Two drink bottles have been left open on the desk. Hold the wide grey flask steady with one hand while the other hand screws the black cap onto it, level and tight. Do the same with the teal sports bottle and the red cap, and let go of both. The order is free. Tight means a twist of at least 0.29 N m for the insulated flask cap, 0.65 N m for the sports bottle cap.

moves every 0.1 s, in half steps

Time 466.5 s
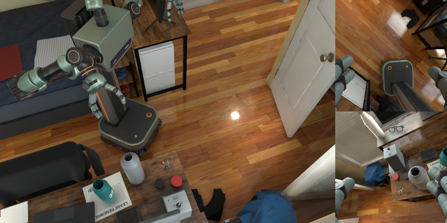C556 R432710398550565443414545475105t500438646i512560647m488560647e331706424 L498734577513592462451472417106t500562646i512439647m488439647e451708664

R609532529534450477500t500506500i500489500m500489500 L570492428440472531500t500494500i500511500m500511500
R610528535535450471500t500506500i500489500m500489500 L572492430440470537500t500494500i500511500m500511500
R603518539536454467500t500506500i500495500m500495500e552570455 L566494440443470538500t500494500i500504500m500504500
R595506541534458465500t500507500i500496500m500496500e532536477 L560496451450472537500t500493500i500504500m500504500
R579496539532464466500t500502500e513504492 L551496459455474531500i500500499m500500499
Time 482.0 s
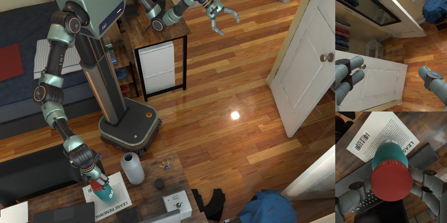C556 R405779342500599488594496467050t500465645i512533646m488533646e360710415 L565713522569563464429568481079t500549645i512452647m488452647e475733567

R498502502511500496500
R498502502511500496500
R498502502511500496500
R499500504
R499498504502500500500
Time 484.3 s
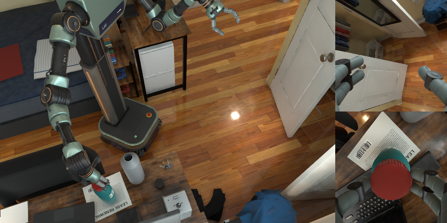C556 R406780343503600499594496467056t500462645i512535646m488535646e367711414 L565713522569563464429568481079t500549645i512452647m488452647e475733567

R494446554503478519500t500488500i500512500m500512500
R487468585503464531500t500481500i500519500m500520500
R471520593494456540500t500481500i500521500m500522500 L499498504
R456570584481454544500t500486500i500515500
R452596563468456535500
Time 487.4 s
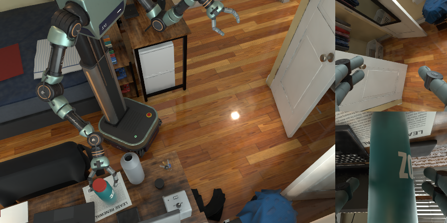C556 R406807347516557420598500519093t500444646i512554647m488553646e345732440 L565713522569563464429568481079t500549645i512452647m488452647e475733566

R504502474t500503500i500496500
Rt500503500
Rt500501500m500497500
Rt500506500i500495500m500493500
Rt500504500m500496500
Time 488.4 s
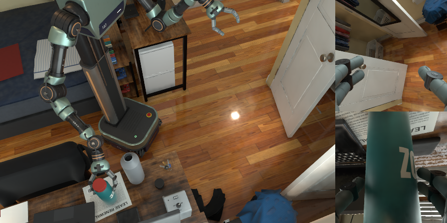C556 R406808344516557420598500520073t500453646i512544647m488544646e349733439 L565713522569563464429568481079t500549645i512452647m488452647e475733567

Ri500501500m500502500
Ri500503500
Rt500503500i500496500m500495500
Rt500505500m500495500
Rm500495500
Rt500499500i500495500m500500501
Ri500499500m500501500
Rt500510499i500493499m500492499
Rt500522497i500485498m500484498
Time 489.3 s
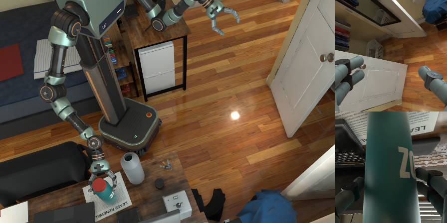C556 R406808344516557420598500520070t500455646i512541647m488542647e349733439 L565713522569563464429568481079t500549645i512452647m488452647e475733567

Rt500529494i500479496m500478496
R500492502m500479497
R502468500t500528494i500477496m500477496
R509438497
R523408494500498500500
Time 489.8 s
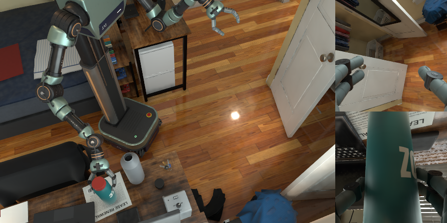C556 R407801343516557420598500519066t500457645i512540646m488541646e345729437 L565713522569563464429568481079t500549645i512452647m488452647e475733567

R540390492500496500500
R556384493500492500500
R569386497500488500500
R579394502500482500500
R586400507500474500500
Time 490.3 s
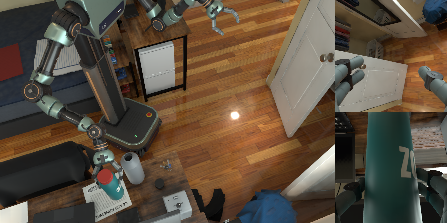C556 R424772341524558422596500529066t500457645i512540646m488541646e343713424 L565713522569563464429568481079t500549645i512452647m488452647e475733567

R591412516500468500500
R597420525498462498500
R595440537500456498500
R596454547500452500500
R589468554498452500500
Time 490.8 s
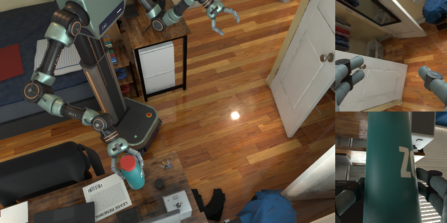C556 R451754349550558436579500562066t500457645i512540646m488541646e349710419 L565712522569563464429568481079t500549645i512452647m488452647e475733567

R580482557498454500500
R570492560500456500500
R565498565500458498500
R558504566500458498500
R556508570500458500500 L498498502500500502500
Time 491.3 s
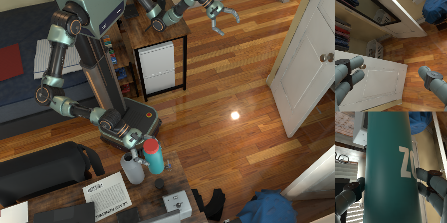C556 R471753366572558461548500588066t500457645i512540646m488541646e356720423 L565713522569563464429568481079t500549645i512452647m488452647e475733567

R556512580500456500500 L497504493494494513500
R557518588500454500500 L495510481488488526500
R558522594500454500500 L493514469482480540500
R561526603500452500500 L488516460480470551500
R558526606498450500500 L484514457481464556500
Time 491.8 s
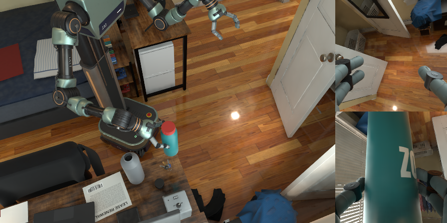C556 R488759390582558495507499600066t500457645i512540646m488541646e370732431 L563716515554577465417541463079t500549645i512452647m488452647e480726560

R556526610498452500500 L484512457481458554500
R555524614500454500500 L482508459484452552500
R555522614500456500500 L482506463488450549500
R557520614500458500500 L482506463491446545500
R559518615500460500500 L483506465495444542500
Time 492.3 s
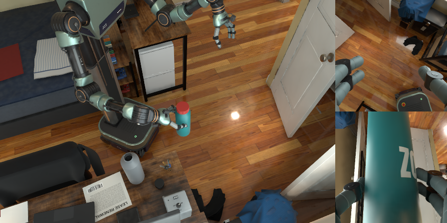C556 R504766421577557529465500594066t500457645i512540646m488541646e390741444 L558720503527592472434497425079t500549645i512452647m488452647e486712551

R561512615500464500500 L481506465498442538500
R563506615500466500500 L479506464501438535500
R563500613500470502500 L479506466503438531500
R566492610500476502500 L477506468506438525500
R568486608500480500500 L472508469509438522500
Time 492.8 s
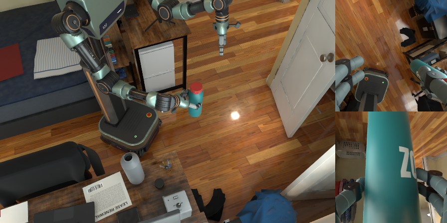C556 R522768452564558550439500579066t500457645i512540646m488541646e413740460 L553722493509599485489486402079t500549645i512452647m488452647e488698543

R568480606500484500500 L469508467509440518500
R569474602500488500500 L467508466510442514500
R566470595500492500500 L465510468513444510500
R553472577500496500500 L468508475511454508500
R534478554 L474504484508470503500
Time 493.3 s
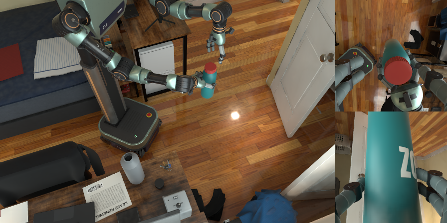C556 R540763478559558557431499572066t500457645i512540646m488541646e430732473 L545726484500600498541498409079t500549645i512452647m488452647e486686536

R516486529 L483500493504484501500
hold
hold
hold
L497498504
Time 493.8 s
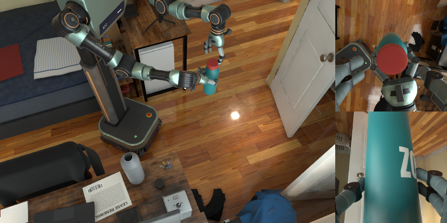C556 R542761482559558557431499572066t500457645i512540646m488541646e432731475 L543726483500600500547500412079t500549645i512452647m488452647e485685535

hold
hold
R496498501
hold
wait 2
L496524501t500497500i500501500m500501500
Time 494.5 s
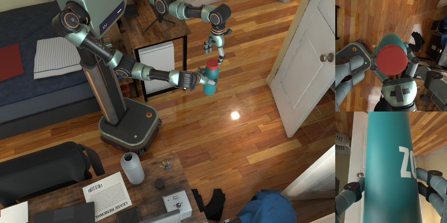C556 R542761482559557557431499572066t500457645i512540646m488541646e432731475 L543726483500600500547500412079t500549645i512452647m488452647e485685536

L496548499t500490500i500507500m500507500
L494554499t500497500i500502500m500502500
L496542501t500490500i500509500m500509500
L495524503t500502500i500501500m500501500
Li500499500m500499500
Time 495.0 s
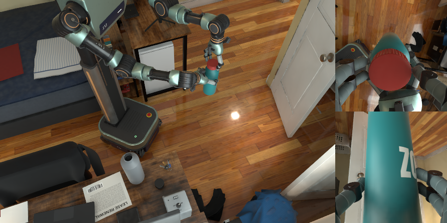C556 R542762481559558557431499572066t500457645i512540646m488541646e432731475 L543737482500600500547500412064t500540645i512459647m488459647e485689536

Li500497500m500497500
hold
hold
hold
L493498505
hold
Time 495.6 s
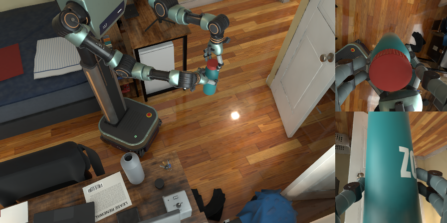C556 R542762482559557557431499572066t500457645i512540646m488541646e432731475 L543738482500600500547500412071t500544645i512456647m488456647e484689536

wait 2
Lt500495500i500504500m500504500
Li500505500m500505500
Lt500495500i500505500m500505500
Lt500495500i500505500m500505500
Lt500495500i500505500m500505500
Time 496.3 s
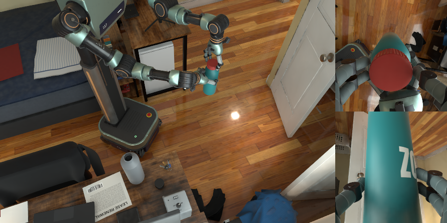C556 R542761482559557557431499572066t500457645i512540646m488541646e432731475 L543737482500600500547500412060t500539645i512462647m488462647e484690536

Lt500495500i500505500m500505500
Lt500499500i500505500m500505500
Lt500501500i500505500m500505500
Lt500495499i500503499m500504499
Lt500483497i500510498m500510498
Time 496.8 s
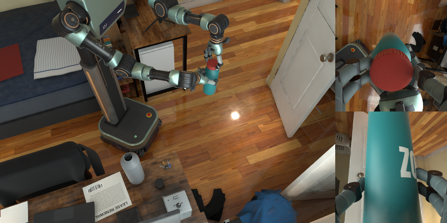C556 R542761482559557557431499572066t500457645i512540646m488541646e432731475 L543737482500600500547500412053t500537645i512467647m488466647e484690536

Lt500473493i500517496m500517496
Lt500472492i500519495m500519495
L493496503500504500500t500472492i500521495m500521495
L493496503500522500500t500473492m500522495
R498498502500498500500 L495498503500546500500
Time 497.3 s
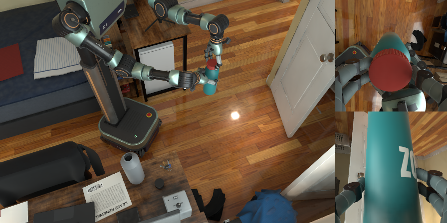C556 R542761482559557557431500572066t500458645i512540646m488541646e432731475 L543737482500600500537500407050t500534645i512467646m488466647e484690536

L495498505500574500500
L495498505500598500500
L495498503500608500500
L495498503500608500500
L495496503500608500500
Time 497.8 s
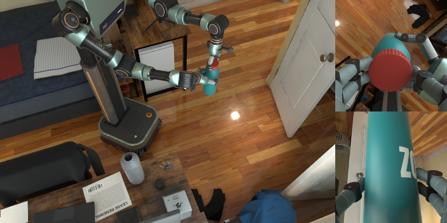C556 R542762482559558557430500572066t500458645i512540646m488541646e432731475 L543738482500600500448500415050t500534645i512467646m488467647e484690536

L495496503500608500500
L495498503498610500500
L495498503498608500500
L495498505500608500500
L495498505500610500500
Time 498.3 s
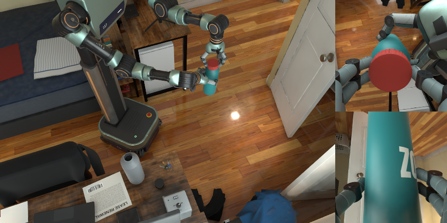C556 R542761482558558557430499572066t500458645i512540646m488541646e432730475 L543738482500600500400500501050t500534645i512467646m488467647e484690536

L495498503500610500500
L495498503500608500500
L495496503500610500500
L495496503498610500500
L497498504498610500500
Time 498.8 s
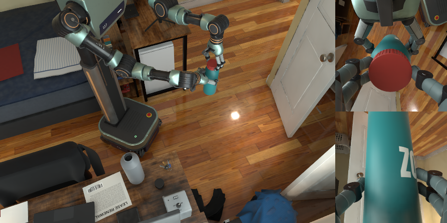C556 R542761481559557557430500572066t500457645i512540646m488541646e432730475 L543738482499600500449500586050t500534645i512467647m488467647e484690536

L497498504498610498500
L495496503498608498500
L494498501500608500500
L494498501500610500500
L496498501498608500500
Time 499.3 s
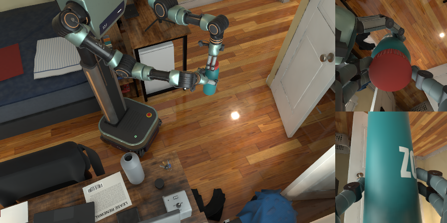C556 R542761481558558557430499572066t500458645i512540646m488541646e432731475 L543738482500600501546499589050t500534645i512467647m488467647e484690536

L496498501498594502500
L493498503500576502500
L493496503498554500500
L493498503498536500500
L493498503500526502500
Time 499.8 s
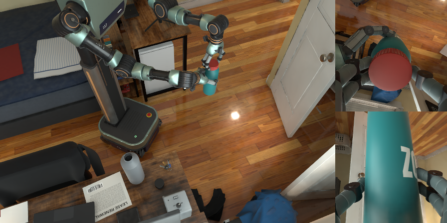C556 R542762481559558556432499573066t500458645i512541647m488541647e432731475 L543738482500600500585499553050t500534645i512467647m488467647e484691536

L493498503500522502500
hold
L495498505500508500500
hold
hold
L495496503500510500500
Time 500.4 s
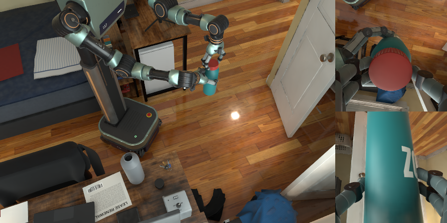C556 R542761482560557556432500573066t500459645i512541647m488542647e432731476 L543738482500600500588500548050t500534645i512466647m488468647e484690536

L495496503500512500500
hold
Ri500475495m500476496
hold
hold
L493498505500494500500t500486497i500511498m500510498
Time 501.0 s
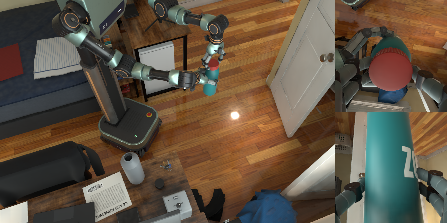C556 R542761481560557556432500573065t500459645i512541647m488542647e431731476 L543738482500600500589499546050t500534645i512466647m488468647e484690536

L493496503500484500500t500501500i500501500m500501500
L495494503500488502500t500501500i500499500m500499500
L495488503t500502500i500497500m500498500
L497476506t500502500i500496500m500496500
L495464505t500507500i500492500m500491500
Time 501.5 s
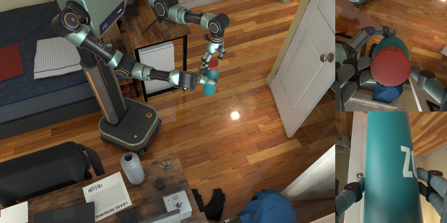C556 R542762482558558557430499572065t500459645i512541647m488541647e432731475 L543735482500600500585500553057t500538645i512463647m488464647e485689536

L495460505t500513500i500489500m500487500
L495464503t500510500
L495476503
Lt500501500m500498500
hold
hold
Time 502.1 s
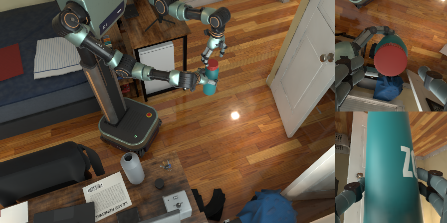C556 R542762482558558557430499572065t500459645i512541647m488541647e432730475 L543729482499600500585500553079t500549645i512453647m488452647e485685535

R481496479500504500500 L499496506496484497500
R463498454500508500500 L503492507494466497500
R451500424500518500500 L507490509494450497500
R449500401500526500500 L511484508492438497500
R449498387500532500500 L513486510488430496500
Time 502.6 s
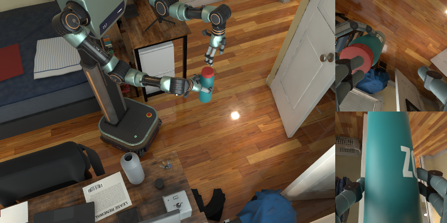C556 R534762466565558549440499580065t500459645i512541647m488541647e423737469 L546727483502600496561502579079t500549645i512453647m488452647e486688537

R452496383500536498500 L515486510488428498500
R453496385500540498500 L514488514488428500500
R451494387498540500500 L514486514486428500500
R449490389498538500500 L514488516486428500500
R447488388500538500500 L514486516486428502500
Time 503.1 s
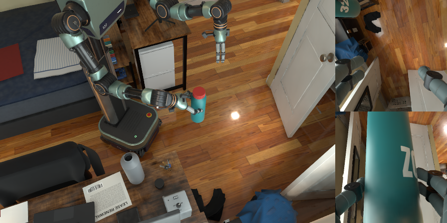C556 R521761433578558523472500596065t500459645i512541647m488541647e405743456 L550724485509599487498513599079t500549645i512453647m488452647e486694539

R444488392500538500500 L512488516483430503500
R440486393500538500500 L511488518483430503500
R436482395498540500500 L513488522481428503500
R435478401498538500500 L511488522481430503500
R430476402498538500500 L510490524479430505500
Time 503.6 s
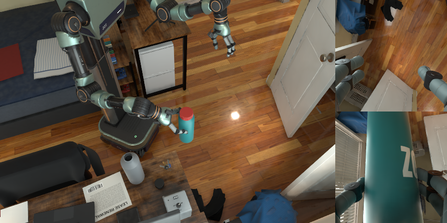C556 R504757402581558493508500600065t500459645i512541647m488541647e387740442 L555721489517596480436526572079t500549645i512453647m488452647e486701542

R430476406500538500500 L510490524479432507500
R424476405500540500500 L512492526477432506500
R421472409498542500500 L510494528475432506500
R418472414498542500500 L508494528475432506500
R416470416500542500500 L509494532472432508500
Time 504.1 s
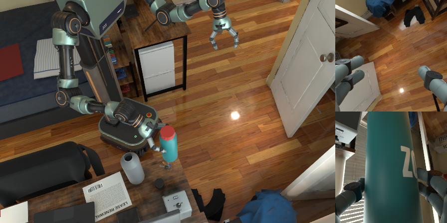C556 R483751376573558464544500590065t500459645i512541647m488541647e368730429 L558719495527592473406531513079t500549645i512453647m488452647e485708546

R413472422500542500500 L509494534470434508500
R414474430500542500500 L507496532470436508500
R413478436498544500500 L505496533468434509500
R411484437498544500500 L505496535466434509500
R405496445500544500500 L505496533466436509500
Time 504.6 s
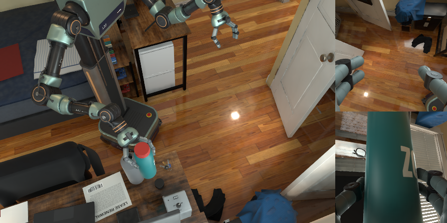C556 R459746355554557438575500566065t500459645i512541647m488541647e353713419 L560718503539586467417517448079t500549645i512453647m488452647e483718552

R399510450500546500500 L505496533464438509500
R397532458500544500500 L505496533462438508500
R398550464500540500500 L505494533462438510500
R403568473500534500500 L505494531460440512500
R409582484500528500500 L506494529458442510500
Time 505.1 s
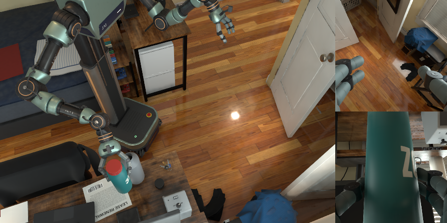C556 R432757342527558423594500533065t500459645i512541647m488541647e344703417 L562717511552578464460485410079t500549645i512453647m488452647e480725558

R418592493500520500500 L504494529458442512500
R423600498500514500500 L504490529455442513500
R432604506500510500500 L504490527453444513500
R438608510500508500500 L504490525452446511500
R449606514498506500500 L504490523454450511500
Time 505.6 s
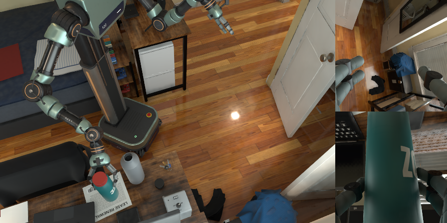C556 R412785341517558420598500521065t500459645i512541647m488541647e341718429 L564715518563569463512445418079t500549645i512453647m488452647e477731564

R459604516 L504490523455452513500
R475586514 L505490519462462510500
R488560510 L502494514473474506500
R497534506 L501496508485486504500
R499520504
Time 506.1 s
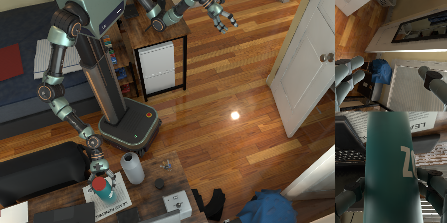C556 R406806344516557419598500519065t500458645i512541647m488541647e347732439 L565713521569563464539426445079t500549645i512453647m488452647e475733567

R500510502
R498504502
R497502504
hold
hold
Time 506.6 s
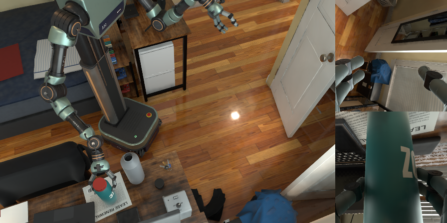C556 R406808344516557419598500520065t500458645i512541646m488541647e349733439 L565713521569563464539426445079t500549645i512453647m488452647e475733566

hold
hold
R497502504 L500498502
L502498500
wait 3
Rt500514499i500488499m500488499
R497500504t500501500i500500501m500500501
Rt500499500i500502500m500502500
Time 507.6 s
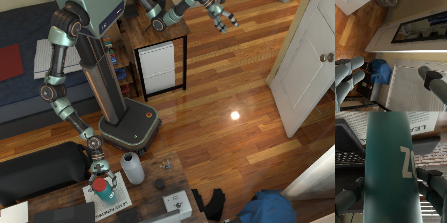C556 R406808344516557419598500520068t500457645i512542647m488543647e349733439 L566713521569563464539426445079t500549645i512453647m488452647e476733566

R497498508t500498500i500503500m500503500
R493492529t500497500i500503500m500503500
R487480555t500492500i500507500m500507500
R482464578t500484500i500515500m500515500 L497498506
R482450590t500485500i500515499m500515499
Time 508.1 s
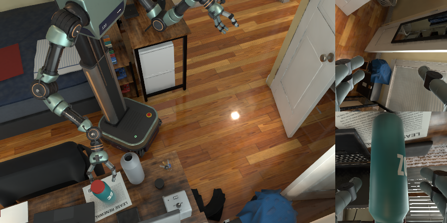C556 R403803357516557420598500519092t500444645i512553647m488554647e339729441 L566713521569563464539426445079t500549645i512453647m488452647e476733566

R486450577i500511499m500510499
R490458553
R494476523i500502500
R499490508
hold
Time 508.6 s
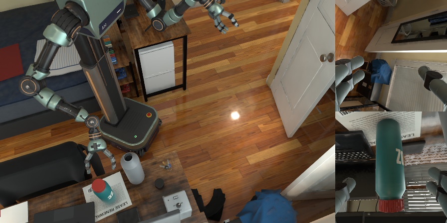C556 R402796366516557420598500519105t500438645i512561646m488560646e330720440 L566713521569563464539426445079t500549645i512453647m488452647e476733566

hold
hold
hold
hold
hold
hold
